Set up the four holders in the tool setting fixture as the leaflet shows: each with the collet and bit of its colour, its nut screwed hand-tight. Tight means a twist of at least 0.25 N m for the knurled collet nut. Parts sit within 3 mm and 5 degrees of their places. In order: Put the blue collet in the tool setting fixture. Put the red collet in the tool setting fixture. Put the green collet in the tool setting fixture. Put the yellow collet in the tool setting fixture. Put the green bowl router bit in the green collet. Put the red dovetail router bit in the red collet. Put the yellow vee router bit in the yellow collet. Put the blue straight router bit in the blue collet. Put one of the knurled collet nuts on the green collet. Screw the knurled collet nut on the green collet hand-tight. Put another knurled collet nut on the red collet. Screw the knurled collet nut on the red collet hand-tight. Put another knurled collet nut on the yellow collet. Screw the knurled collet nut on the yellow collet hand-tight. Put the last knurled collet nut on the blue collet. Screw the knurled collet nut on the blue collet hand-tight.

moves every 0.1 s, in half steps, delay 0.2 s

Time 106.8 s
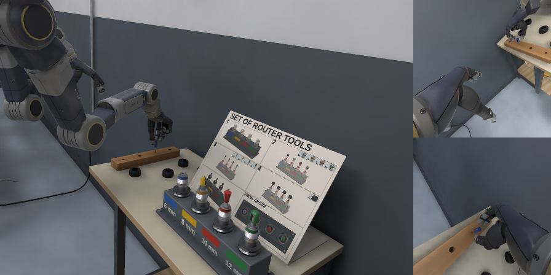C519 R463610536500600500537500593026t515526624i524567625m506567626r490540566l479539560e427570439 L386575561500600500411500454096t515512623i521394624m504394625r487393622l472396602e356578500

R498512496
hold
R500498498
Rt500504500i500496500m500495500
hold
Rt500504500i500495500m500494500
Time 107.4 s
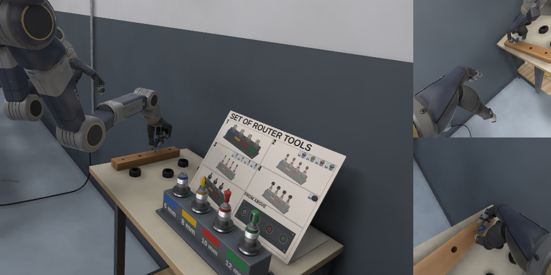C519 R462613536500600500537500593024t515527624i524567625m506566626r490540566l479539560e427571438 L386575561500600500411500454096t515512623i521394624m504394625r487393622l472396602e356578500

Rt500504500i500495500m500494500
Ri500495500m500494500
Rt500504500i500495500m500494499
Rt500504500i500495500m500494499
Rt500504500i500495500m500495500
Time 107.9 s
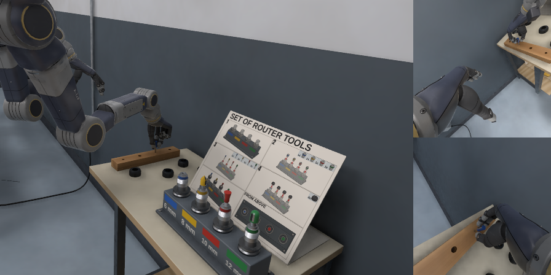C519 R462613536500600500537500593009t515533624i524559625m506557625r490540566l479539560e427571438 L386575561500600500411500454096t515512623i521394624m504394625r487393622l472396602e356578500

Rt500499500i500494500m500496500
Rt500504499i499498499m500499499r500500499l500500499
Rt501511496i498496497m499497497r500500497l500500497
Rt502518494i498494497m499494496l501500497
Ri498493497r500500497
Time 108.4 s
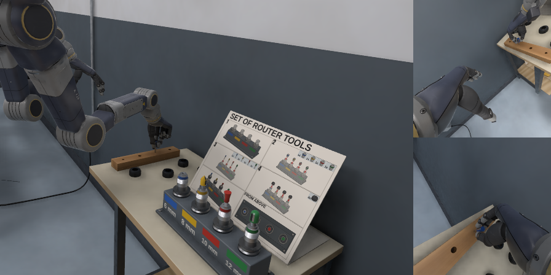C519 R462613536500600500537500593005t515534624i524555626m507553625r490540566l478539560e427571438 L386575561500600500411500454096t515512623i521394624m504394625r487393622l472396602e356578500

R500498498i498491496r500500497l501501497
Ri498488495r500500497
Rt501508498i498490497m500499500r500500497l500500498
Rr500500497l500500498
Rl500500498
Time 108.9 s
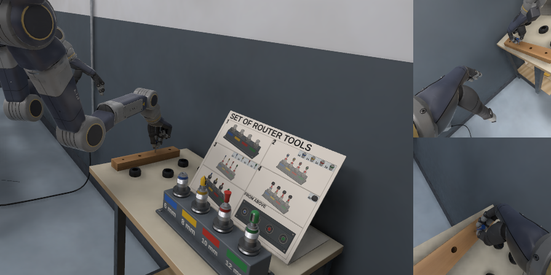C519 R462613536500600500537500593000t515538623i525557625m506550623r490540560l479540555e427571438 L386575561500600500411500454096t515512623i521394624m504394625r487393622l472396602e356578500

Rt502509497r500501498l500501498
R500496498
R500478498
R502458494m501500500r499501499l500501499
R508446471500506500500
R518444445500514500500
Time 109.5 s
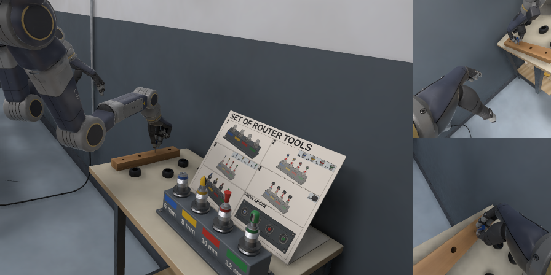C519 R462610536500600500537500593000t515538624i524557626m506550624r491541558l479541552e427570439 L386575561500600500411500454096t515512623i521394624m504394625r487393622l472396602e356578500

R527454420500520500500i498490496r500501499
R532464404498522500500t501511496i498489496m499499500l500500499
R535470399498522500500t501513495i497488495m499498499r500501499
R535472399500520500500t502514495
R535472399500520500500t503514495i497487495m500497499
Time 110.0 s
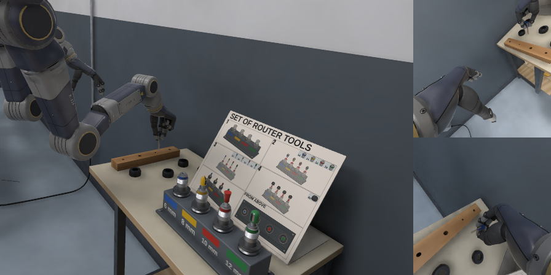C519 R469597517500600500551499586000t515538624i525556626m506550624r490542556l478542551e424575428 L386575561500600500411500454096t515512623i521394624m504394625r487393622l472396602e356578500

R535472399498520500500
R535472399498518502500
R533472400498518502500
R533472400498520500500i496486494
R535470399500520500500
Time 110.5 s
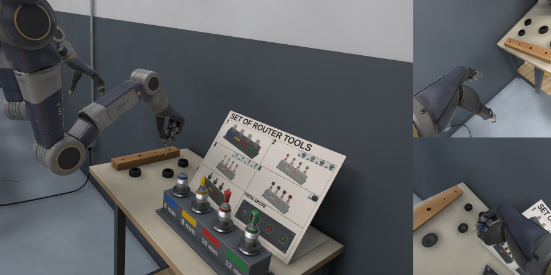C519 R478590493500600501565499576000t514539623i525556626m506549624r490543556l478542551e421578419 L386575561500600500411500454096t515512623i521394624m504394625r487393622l472396602e356578500

R535470399500520500500
R533472400498520500500
R534472403498520500500
R532474408500518500500
R527478420500518500500t505514495i494487494
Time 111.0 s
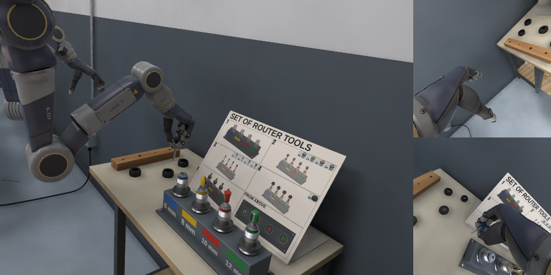C519 R488582463500600500579500561000t514539623i526555625m506549624r490543556l478542551e418579414 L386575561500600500411500454096t515512623i521394624m504394625r487393622l472396602e356578500

R522486434498516500500t505509498i495489496m500501501
R515500453498512500500
R510512469500510500500i498489496m501503501
R503510486t504509497i497487495
R500504494
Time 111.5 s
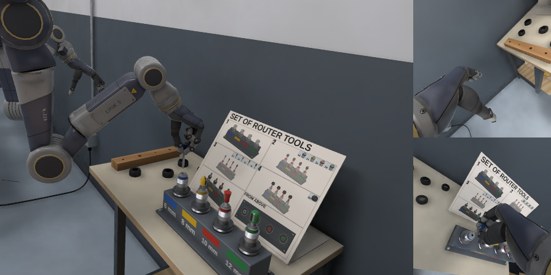C519 R494579446500600500587500549000t515539624i524557626m506549624r490543556l478542551e418579413 L386575561500600500411500454096t515512623i521394624m504394625r487393622l472396602e356578500

hold
hold
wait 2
R498498500
R496498500
hold
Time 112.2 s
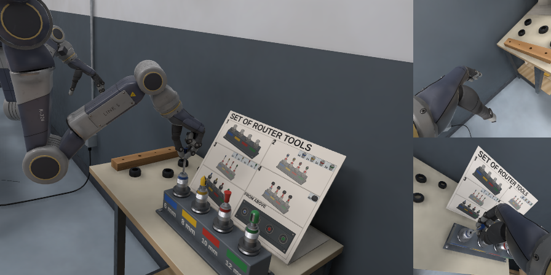C519 R495580444500600500588500548000t515539624i525557626m506549624r490543556l478542551e418579412 L386575561500600500411500454096t515512623i521394624m504394625r487393622l472396602e356578500

R498500500
hold
hold
R498500500
R498502502
R500504500
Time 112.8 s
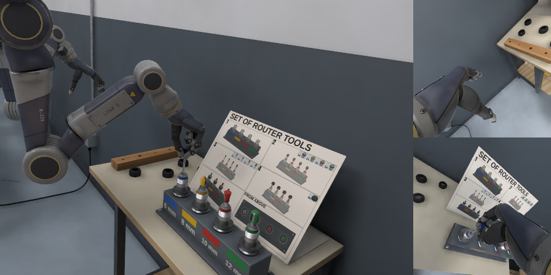C519 R495580445500600500588500548000t515539624i525557626m506549624r490543556l478542551e418579412 L386575561500600500411500454096t515512623i521394624m504394625r487393622l472396602e356578500

R500506498
R498506498
R498508498
R498512498
R498518496
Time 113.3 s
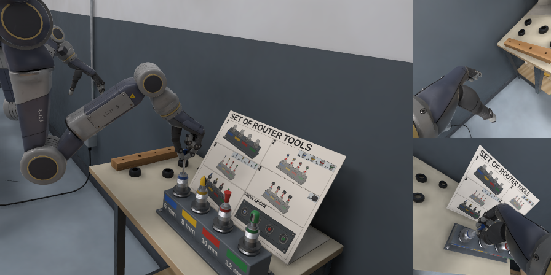C519 R495582445500600500588500548000t515539624i525557626m506549624r490543556l478542551e416579412 L386575561500600500411500454096t515512623i521394624m504394625r487393622l472396602e356578500

R498522496
R498526496t504509497i496486495m500502502
R498526496t504511496i496485494
R500522496t505513495m500501501
R500516498t505511496i497486494m500502501
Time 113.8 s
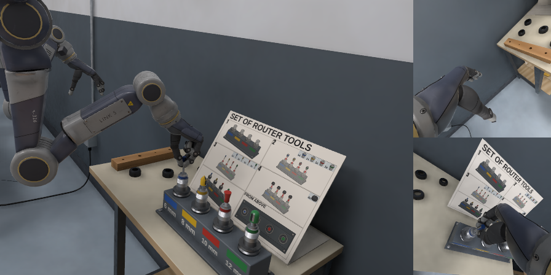C519 R494587445500600500588500548000t515539624i524557626m506549624r490543556l478542551e413579409 L386575561500600500411500454096t515512623i521394624m504394625r487393622l472396602e356578500

R498508498t504509497i497489496
R498502498i497488495
Ri496487495
hold
hold
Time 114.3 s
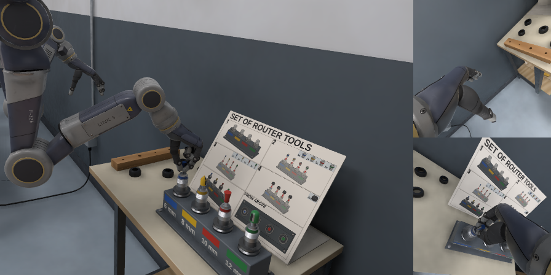C519 R495590444500600500588500548000t515539624i525557626m506549624r490543556l478542551e411579408 L386575561500600500411500454096t515512623i521394624m504394625r487393622l472396602e356578500

Rt502505499i499493498m500501501
Rt500501500i501500500m500501500
Rt500499500i500501500m500502500
Rt500497500i500503500m500504500
Rt500496499i499503499m500505500
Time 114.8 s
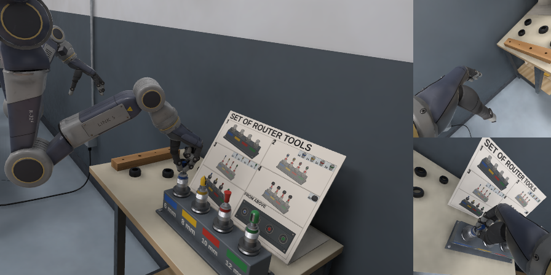C519 R495590444500600500588500548001t515538624i525558627m506549624r490543556l478542551e411579408 L386575561500600500411500454096t515512623i521394624m504394625r487393622l472396602e356578500

Rt500492500i500508500m500513501r500499502l500499501
Rt500492500i500509499m500518501r500497503l501498505
Ri499505499m501517501r500498506l501499504
Ri499501499m501506501r500499504l501498504
Ri499499500m501499501l500499504
